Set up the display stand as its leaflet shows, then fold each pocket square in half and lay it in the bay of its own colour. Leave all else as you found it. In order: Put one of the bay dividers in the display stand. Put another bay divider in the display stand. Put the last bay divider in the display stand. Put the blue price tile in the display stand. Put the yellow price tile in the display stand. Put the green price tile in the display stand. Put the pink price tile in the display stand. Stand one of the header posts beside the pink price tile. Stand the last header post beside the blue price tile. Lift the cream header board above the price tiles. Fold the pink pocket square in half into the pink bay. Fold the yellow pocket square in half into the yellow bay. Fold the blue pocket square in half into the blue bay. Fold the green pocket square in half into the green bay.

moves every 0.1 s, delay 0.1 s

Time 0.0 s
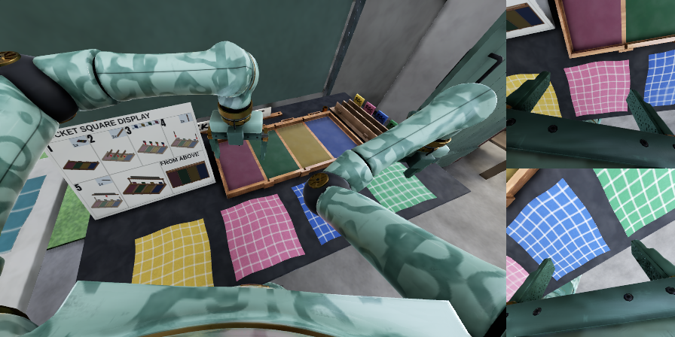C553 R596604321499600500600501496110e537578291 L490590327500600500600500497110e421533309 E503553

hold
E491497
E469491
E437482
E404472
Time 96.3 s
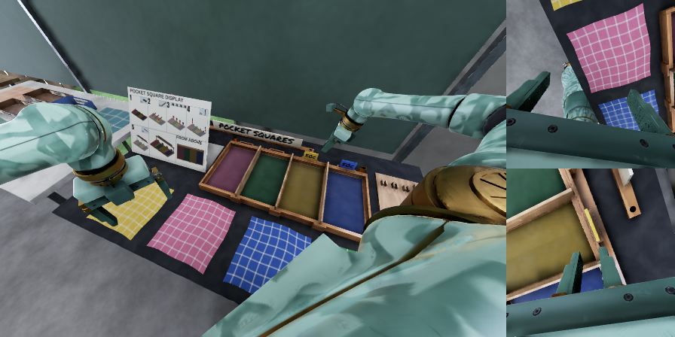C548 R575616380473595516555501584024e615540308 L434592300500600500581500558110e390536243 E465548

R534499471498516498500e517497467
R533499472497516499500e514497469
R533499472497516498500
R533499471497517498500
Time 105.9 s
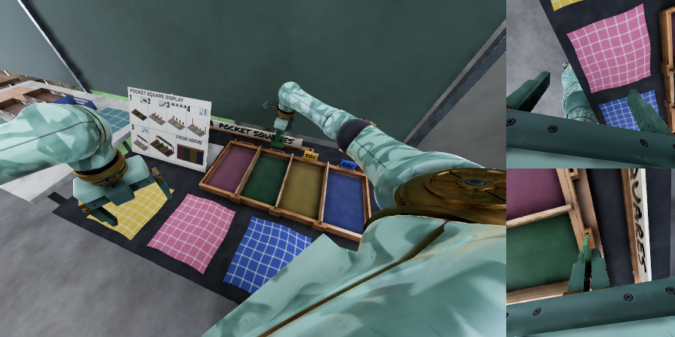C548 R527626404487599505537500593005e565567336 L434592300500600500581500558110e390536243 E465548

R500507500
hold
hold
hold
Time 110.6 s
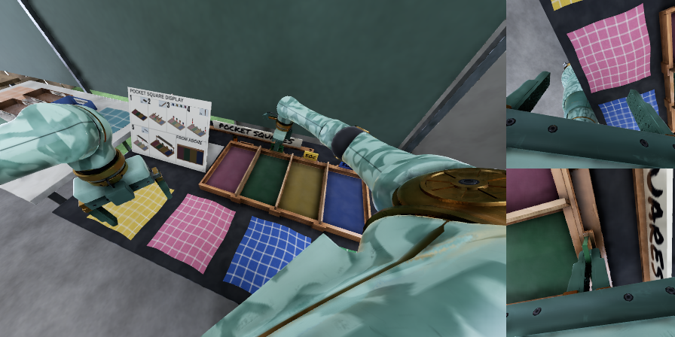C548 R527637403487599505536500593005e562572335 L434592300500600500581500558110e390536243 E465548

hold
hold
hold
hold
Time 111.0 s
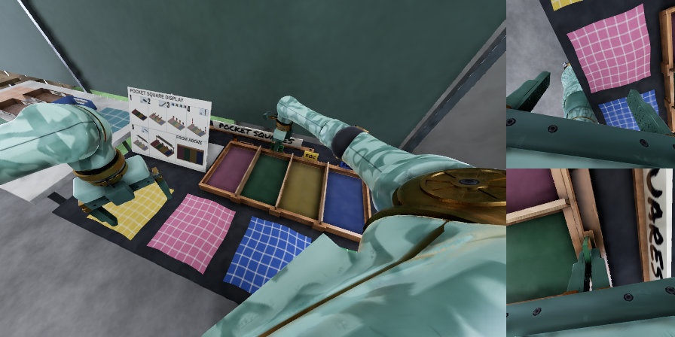C548 R527637403487599505537500593005e563572335 L434592300500600500581500558110e390536243 E465548

R500500499500500500519
hold
hold
hold
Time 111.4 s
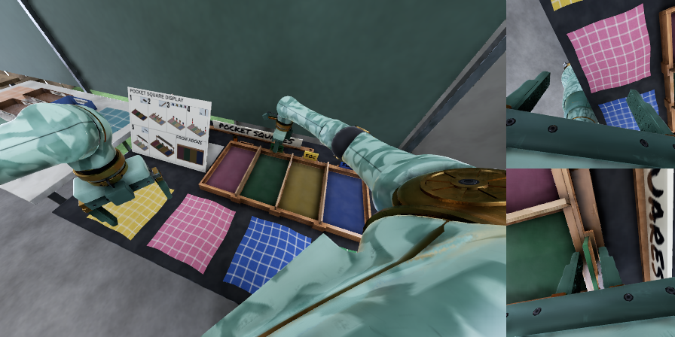C548 R527637403487599505537500593024e563572335 L434592300500600500581500558110e390536243 E465548

hold
hold
R500499500
hold
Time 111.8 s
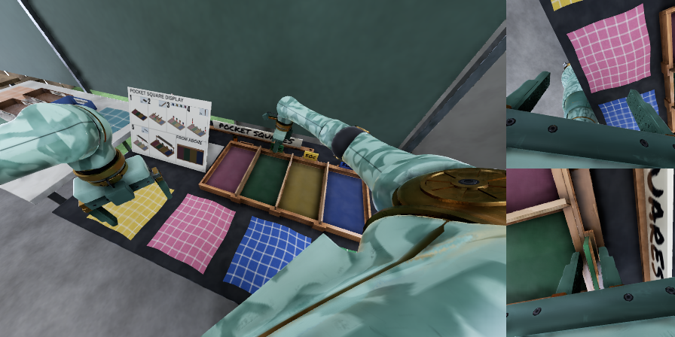C548 R527637403487599505537500593024e563572335 L434592300500600500581500558110e390536243 E465548

R500497500
R500493500
R501487499
R501482499
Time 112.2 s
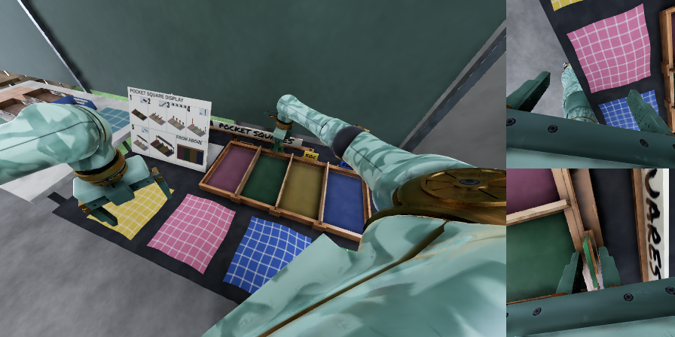C548 R527635403487599505537500593024e563571335 L434592300500600500581500558110e390536243 E465548

R501477500
R501473499
R504471497
R511473494500502500500
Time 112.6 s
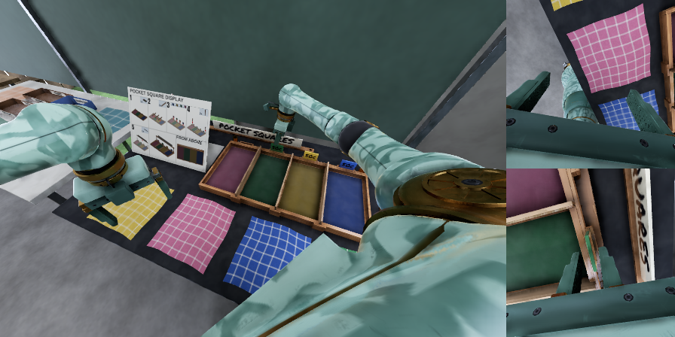C548 R528624403487599505537500593024e566568335 L434592300500600500581500558110e390536243 E465548

R521481488500507500500
R531489482500512500500
R538494479500514501500
R541498477500514501500
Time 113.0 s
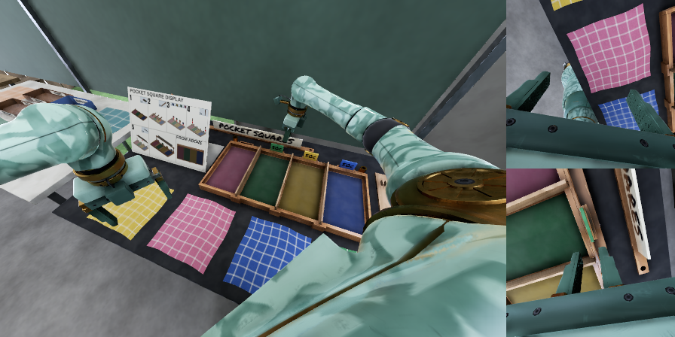C548 R538617397488599508548499588024e580565332 L434592300500600500581500558110e390536243 E465548

R542500476499514501500
R542500476499514501500
R542499477499514500500
R542499476499514500500
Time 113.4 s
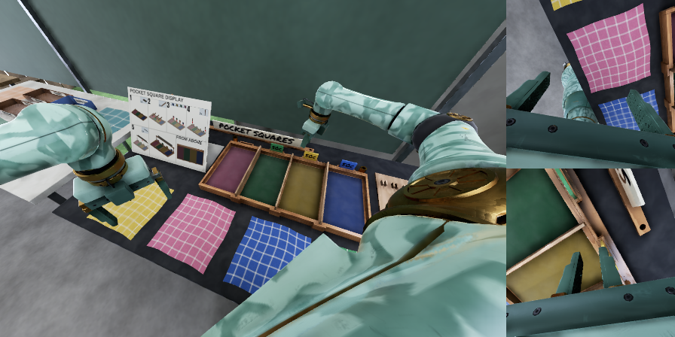C548 R556616387489599510565499576024e599556323 L434592300500600500581500558110e389536243 E465548

R542499476500514501500
R542499476500514501500
R542498476499513500500
R542498476499513500500e508461482
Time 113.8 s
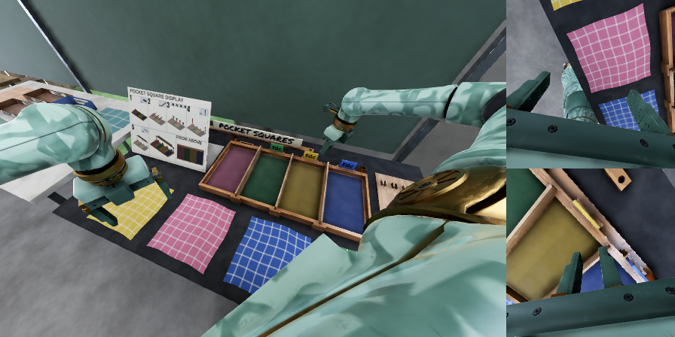C548 R572616378491599512578500562024e611535314 L434592300500600500581500558110e389536243 E465548

R541499476500514501500
R542499476500514501500
R542498476500514500500
R541498477500514500500
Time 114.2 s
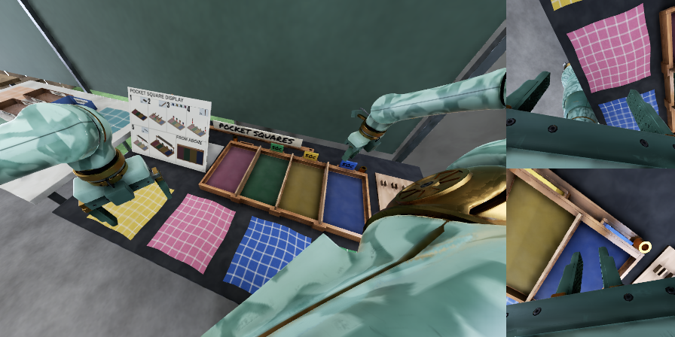C548 R593615367493599514591500542024e614519305 L434592300500600500581500558110e389536243 E465548

R540500477499513500500
R541501478499513500500
R542502479500514500500
R542503479500515500500
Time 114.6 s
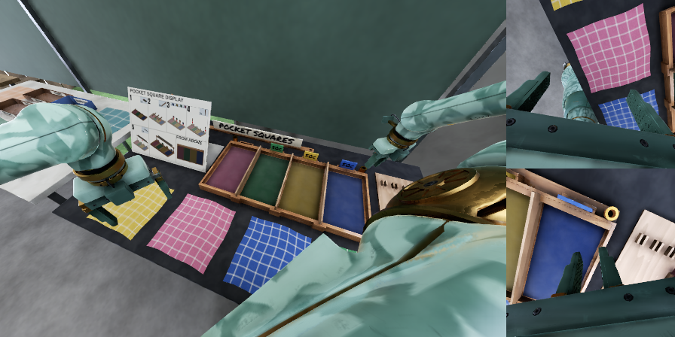C548 R611615357496599516598500522024e615512298 L434592300500600500581500558110e390536243 E465548

R543503479500515500500
R542504479500514500500
R543504480500514499500
R543504480500515499500
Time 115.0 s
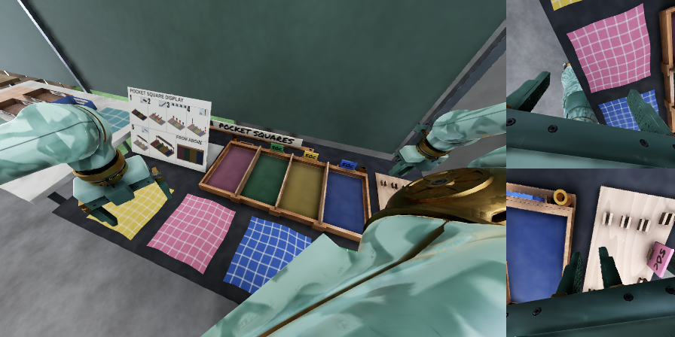C548 R628617350499599517600501502024e618511291 L434592300500600500581500558110e390536243 E465548

R542504480500515500500
R541503480500514500500
R538503482500513499500e509513485
R534504484500512499500e508514486
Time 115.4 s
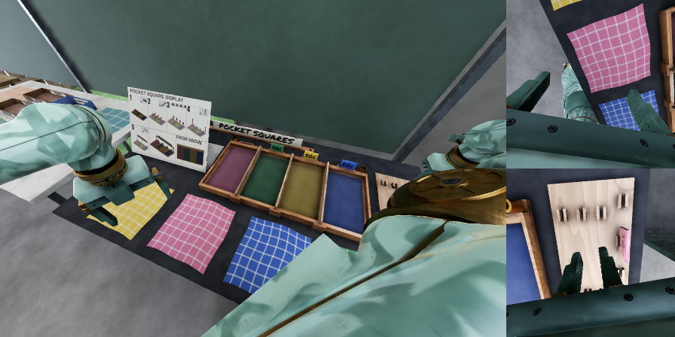C548 R649619340503599517597501477024e621514286 L434592300500600500581500558110e389536243 E465548

R527505487500510499500e506513490
R520507490500508499500e505513493
R513509494e504512498
R506509497
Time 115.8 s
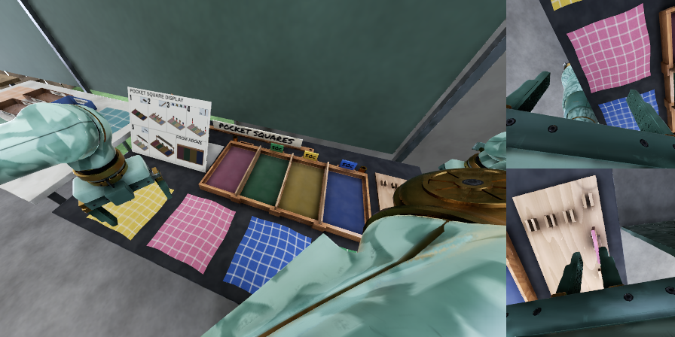C548 R659621335506598516594500465024e624520281 L434592300500600500581500558110e389536243 E465548

R502508499
R501505500500500500500
R500502500
hold
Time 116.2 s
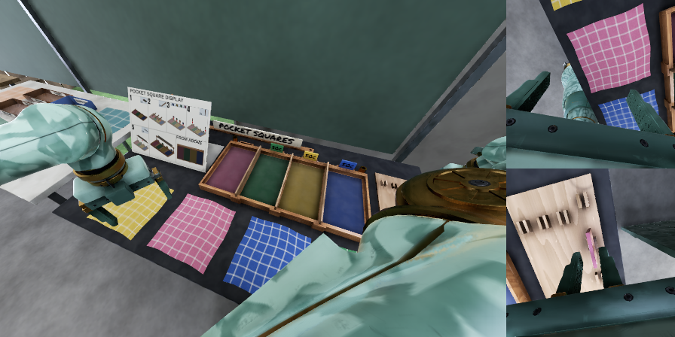C548 R661625334506598516593500464024e625524281 L434593300500600500581500558110e390536243 E465548

hold
hold
R501506501
R502514502
R502519503e502518504
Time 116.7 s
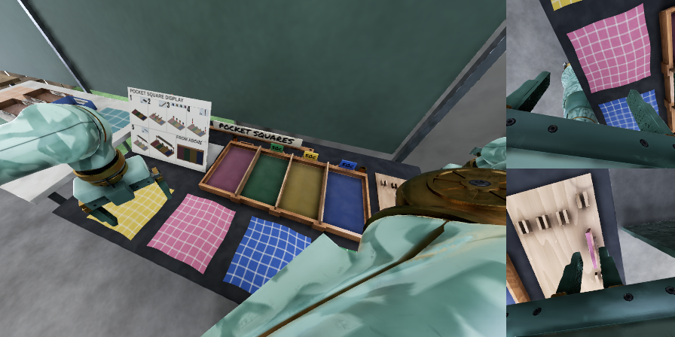C548 R661626334506598516593500464024e625525282 L434592300500600500581500558110e390536243 E465548

R502521502e502520503
R501519501
R500516500
R500509499
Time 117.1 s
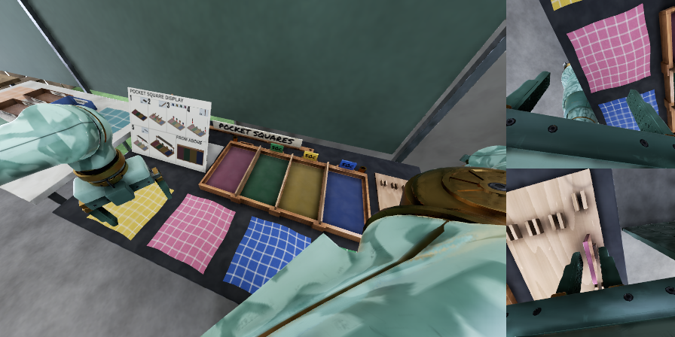C548 R661635335506599516593500464024e625533284 L434593300500600500581500558110e389536243 E465548

hold
hold
hold
R500500500500500500476
hold
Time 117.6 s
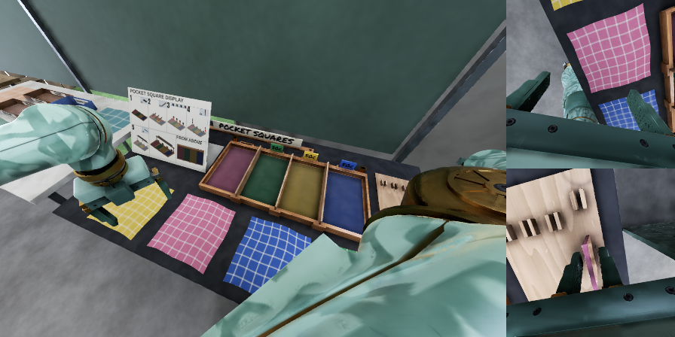C548 R661637335506598516593500464024e625534285 L434593300500600500581500558110e390536243 E465548

hold
hold
hold
hold
R500496500
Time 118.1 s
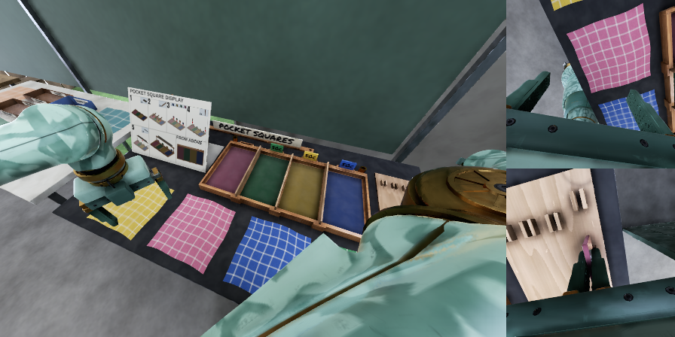C548 R661638335506599516593500464005e625534285 L434593300500600500581500558110e390536243 E465548

R500492499
R500487499
R500481500
R500473499
